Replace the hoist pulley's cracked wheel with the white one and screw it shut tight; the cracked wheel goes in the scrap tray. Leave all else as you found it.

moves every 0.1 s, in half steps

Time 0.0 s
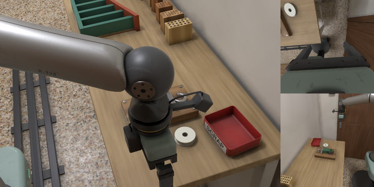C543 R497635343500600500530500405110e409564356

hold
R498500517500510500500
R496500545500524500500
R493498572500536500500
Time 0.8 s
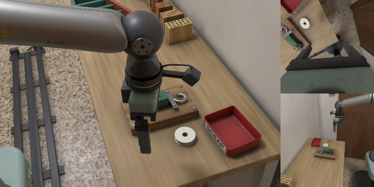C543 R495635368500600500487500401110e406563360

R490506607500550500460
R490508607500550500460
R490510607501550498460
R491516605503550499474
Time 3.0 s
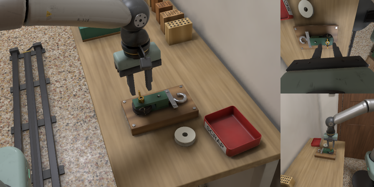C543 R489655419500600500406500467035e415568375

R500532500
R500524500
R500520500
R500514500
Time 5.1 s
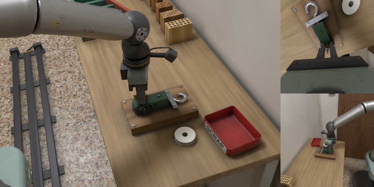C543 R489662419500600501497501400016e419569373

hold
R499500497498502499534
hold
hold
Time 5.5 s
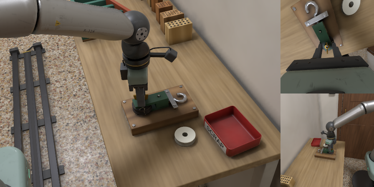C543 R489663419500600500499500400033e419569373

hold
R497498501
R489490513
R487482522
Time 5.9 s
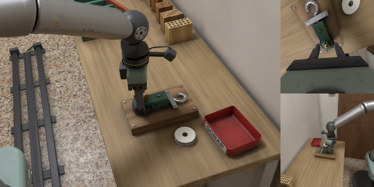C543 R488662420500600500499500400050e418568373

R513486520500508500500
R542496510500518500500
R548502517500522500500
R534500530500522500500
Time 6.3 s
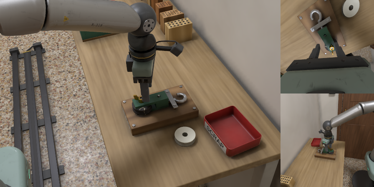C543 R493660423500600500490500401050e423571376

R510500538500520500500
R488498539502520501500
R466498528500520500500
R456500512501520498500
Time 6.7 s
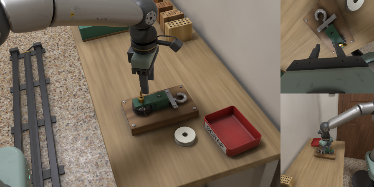C543 R493660430500600500474500403050e423572379

R457500492500522500500
R469498473500522500500
R493500459500520500500
R514500453500520500500
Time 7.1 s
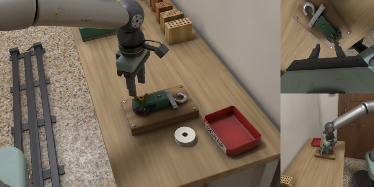C543 R486660428501600500460500409049e417569377

R538500459499522502500
R550500471499522502500
R555500493500522500500
R545500513500520500500
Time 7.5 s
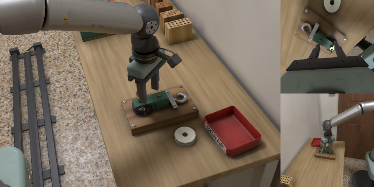C543 R496660420500600500443500418050e422571377

R523500534500520500500
R504500542501520498500
R479500539501520498500
R464500529500520500500
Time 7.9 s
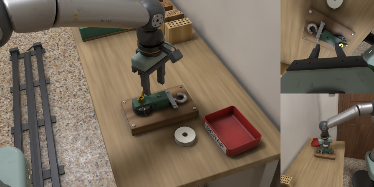C543 R498659427500600500433500426050e424573381

R457498510500520500500
R462498486500522500500
R478500463500522500500
R495500451500520500500
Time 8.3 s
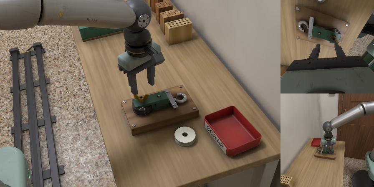C543 R490659427500600500422500438049e418570379

R518500449500520500500
R535500455500522500500
R546500474499522502500
R545500495500520500500
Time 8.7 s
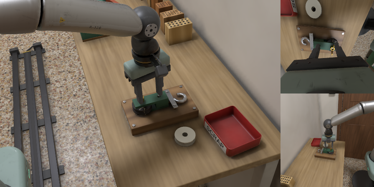C543 R496659417500600500412500453050e421570377

R534500521500520500500
R519498538500520500500
R498500546498520499500
R478500540499520497500
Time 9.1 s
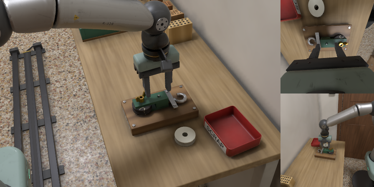C543 R500659423499600499405499468050e425573382

R463500524501520498500
R458500499502522501500
R467498472500522500500
R477498455500520500500
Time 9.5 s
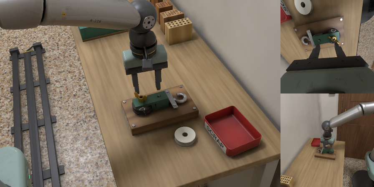C543 R493659424500600500401500483049e419570381

R494500444499520502500
R512500444499522502500
R532500458500522500500
R541498480500520500500
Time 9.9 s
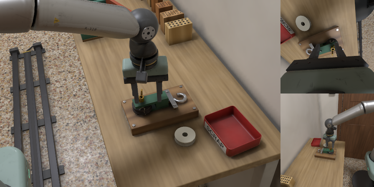C543 R494659414500600500400500499050e418569377

R539500506500520500500
R531500528500520500500
R514500545500520500500
R497500547500520500500
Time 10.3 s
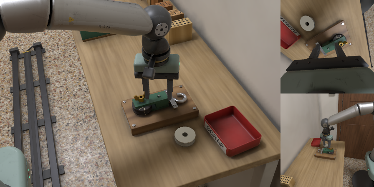C543 R501659418500600500401500515050e423572382

R476500535500522500500
R462500515500522500500
R457498488501520498500
R458500468500520500500
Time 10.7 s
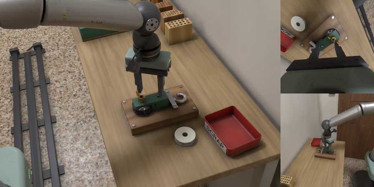C543 R495659422500600500404500529049e418570382

R473500451500522500500
R486500451499520502500
R489504490499512502500
R486508533
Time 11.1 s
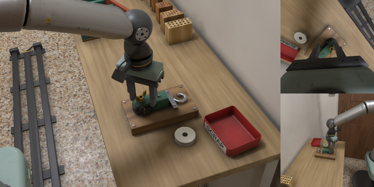C543 R490659414500600500410500543050e414568378

R490512535
R496512513
hold
R500504500
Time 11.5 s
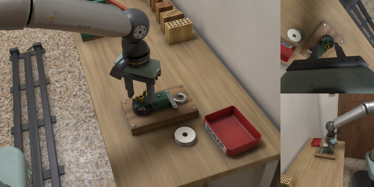C543 R488661419500600500410500543050e414569380

hold
hold
R500500500500500500460
R500500500500500500460
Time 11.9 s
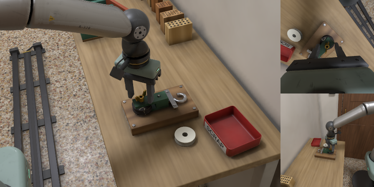C543 R488662419500600500410500543038e414569380

R500500500500500500462
hold
R500498500500492500500
R500498500500458500500
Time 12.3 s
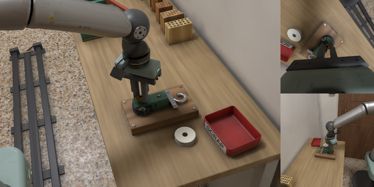C543 R488662419500600500409500541015e414569380

R500498500500422500500
R500498500500404500500
R500498500500400500500
R500498500500400500500
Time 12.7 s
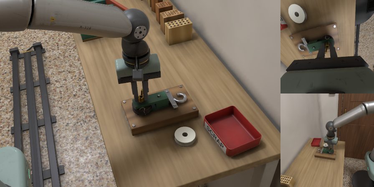C543 R488661419500600500401500485015e415568378

R500498500500400500500
R500498500500400500500
R500496500500408500500e510500485
R500488500499444502500
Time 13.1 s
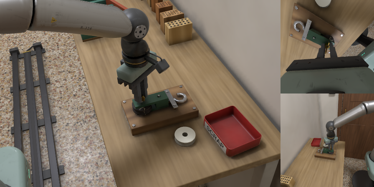C543 R488661419500600500444500417015e417568375

R499478502500478500500
R493470510500482500500
R488468519500472500500
R479478539500466500500
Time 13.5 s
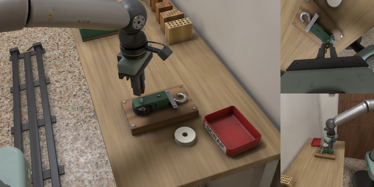C543 R487655421500600500462500407015e415568374

R466494555500466500500
R464512560500466500500
R466528559500464500500
R470544552500464500500
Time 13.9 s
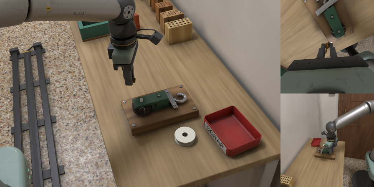C543 R481656432500600500485500401015e415568377

R473554545500466500500
R481562533502466501500
R486564524502464501500
R491556513500466500500
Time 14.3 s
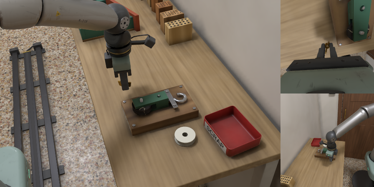C543 R475670441500600500515500401015e420571382

R496544507500468500500
R499532502500480500500
R501524498
R500514500
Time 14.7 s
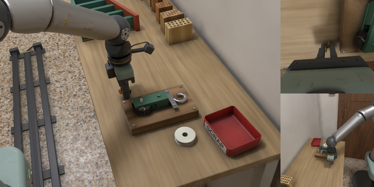C543 R475678442500600500530500405015e423573384

R500506500
R500502500
hold
hold
hold
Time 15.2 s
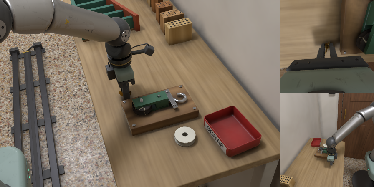C543 R475679442500600500530500405015e423573384

R500500500500500500515
hold
hold
hold
R500488500
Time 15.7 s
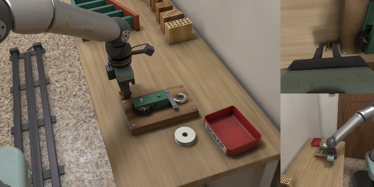C543 R475679442500600500530500405030e423573384

R500468500
R501454498
R504450497
R511446487500500500522
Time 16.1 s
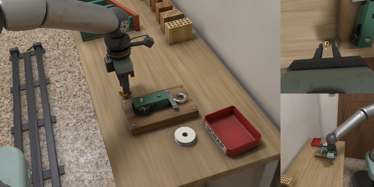C543 R475670442500600500530500405030e420571382

R524436474
R538438459
R551452447
R558472437
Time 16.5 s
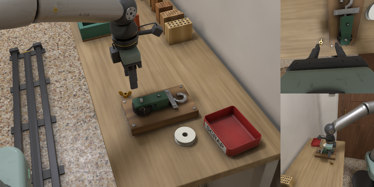C543 R481659435500600500530500405052e418569377

R562494432
R552512445
R534530463
R518536482
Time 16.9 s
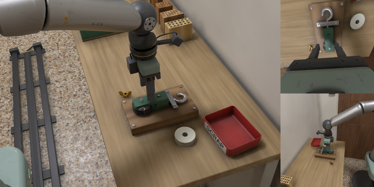C543 R493658422500600500530500405052e423571374

R508534493
R500526500
R499514502
hold
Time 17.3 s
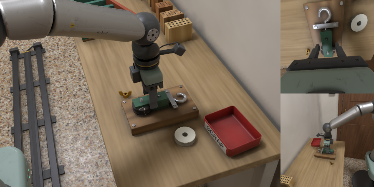C543 R495665421500600500530500405052e425572375

hold
R498500499
hold
R500500500
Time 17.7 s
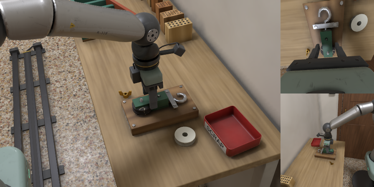C543 R494665421500600500530500405052e425572375

R500500500500500500460
R500500500500500500460
R500500500500500500463
hold
R500496500
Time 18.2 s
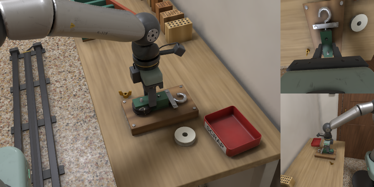C543 R495665421500600500530500405033e425572375

R500488500
R500476500
R500466500
R500462509
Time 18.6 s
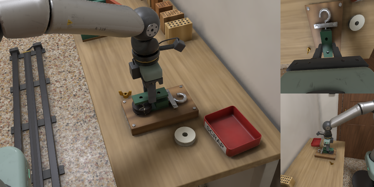C543 R494662421500600500530500405033e423571374

R502464523
R503478548
R505498576
R507522595
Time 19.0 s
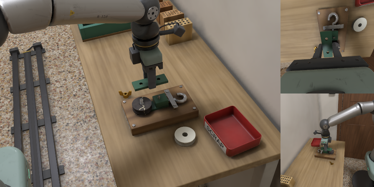C543 R495656431500600500530500405033e426573379

R507542595
R504558582
R504570564
R503570544
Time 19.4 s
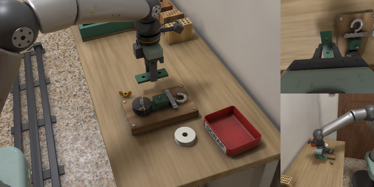C543 R496668449500600500530500405033e434581390

R503558521
R501542507
R500530500
R498518499
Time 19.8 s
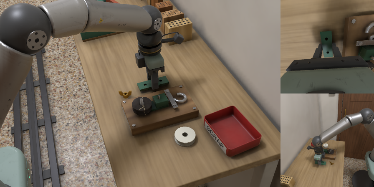C543 R496678452500600500530500405033e437585393

R500508500
R500504500
R500502500
hold
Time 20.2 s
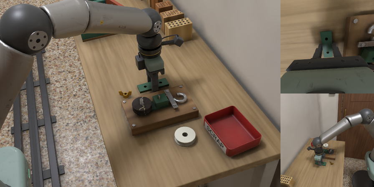C543 R496680452500600500530500405033e437585393

hold
R500500500500500500515
hold
hold
hold
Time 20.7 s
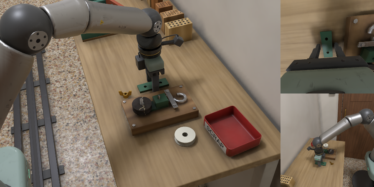C543 R496680452500600500530500405048e437585393

R500494500
R500484500
R500472500
R499458497
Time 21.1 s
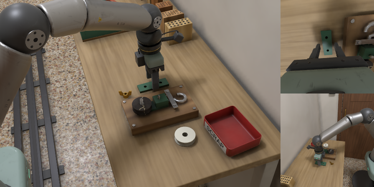C543 R496676452500600500530500405048e436584393

R497440492500500500526
R496422485
R493416470
R489420450
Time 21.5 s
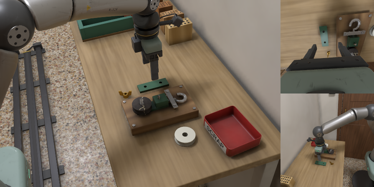C543 R495658447500600500530500405074e431579388

R483440431
R480468414
R478496409
R478522409
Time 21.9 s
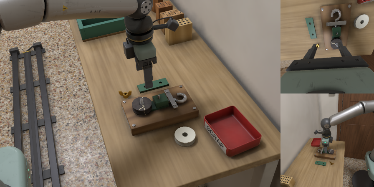C543 R491653428501600501530500405074e422571377

R483542427
R488550452
R493550474
R496546489
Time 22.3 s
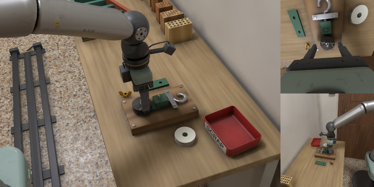C543 R488664419500600500530500405074e419569373

R501540498
R502530501
R500520500
R500512500
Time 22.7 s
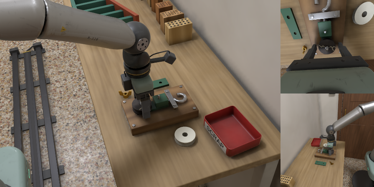C543 R488670419500600500530500405074e421570374

hold
hold
hold
R500500500500500500460
R500500500500500500460
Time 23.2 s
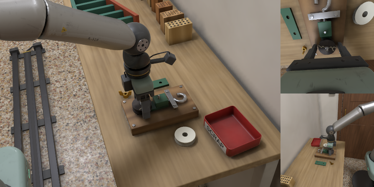C543 R488670419500600500530500405056e421570374

R500500500500500500460
R500500500500500500490
R500492500500500500490
R500476500500500500490
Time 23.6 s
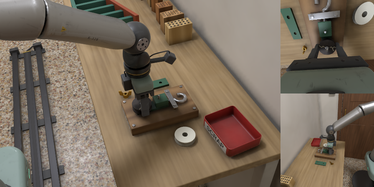C543 R488669419500600500530500405055e421570374

R500456500
R500444500
R509450495
R527468491
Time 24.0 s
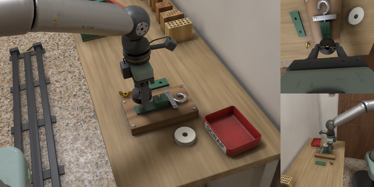C543 R490658418500600500530500405055e418568373

R551486483
R572494475
R584500470
R590506466
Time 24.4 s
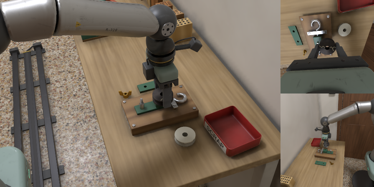C543 R506657413500600500530500405055e427572373

R592508467e567538495
R592510467
R590512466
R589514468
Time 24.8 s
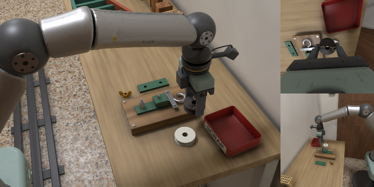C543 R524659406500600500530500405055e442582373

R589518468
R589524468
R579526472
R562528479
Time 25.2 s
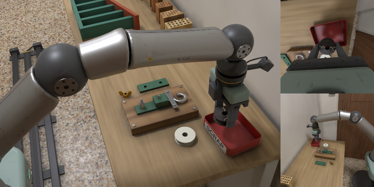C543 R544665399500600500530500405055e457596373

R540526486
R521520493
R508510497
hold
